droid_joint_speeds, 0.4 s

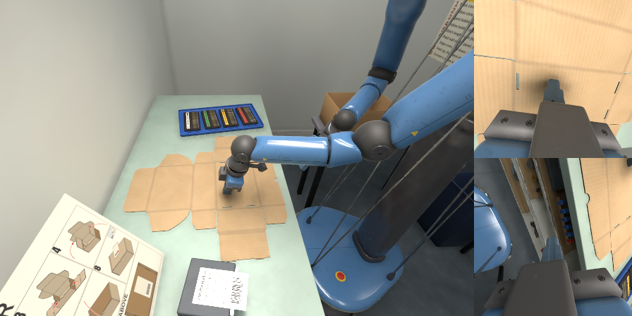R joints -45 -29 111 -20 -54 -35, 317 -66 12, 53 14 -84, 85 -9 52, 0. L joints -14 27 56 7 -69 14, 619 54 18, 21 -17 -96, 0 -98 18, 0. Torso joints 741. Base. Camera 628 596 635, -5 -75 -65, -100 6 2

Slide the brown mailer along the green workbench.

[-0.16, 0.14, -0.35, -0.28, 0.20, 0.36, 1.00, -0.06, -0.32, 0.51, 0.01, -0.31, 0.07, 1.00, 0.000, -0.001, 0.000, 0.000]
